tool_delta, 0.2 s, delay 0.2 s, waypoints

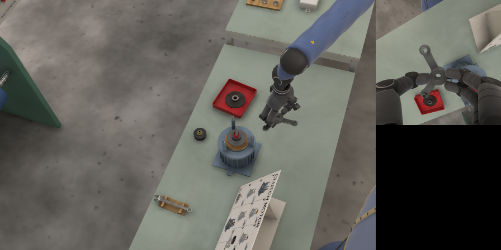R 201 1457 949, 0 100 0, -79 0 -61, 29, tips 0 -28 159, 15 23 160, -15 24 161. Base. Camera 1700, -9 84 54, 99 11 0

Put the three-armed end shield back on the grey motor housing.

R479539472500500500486t500519490i500485493m500484493 B500500500
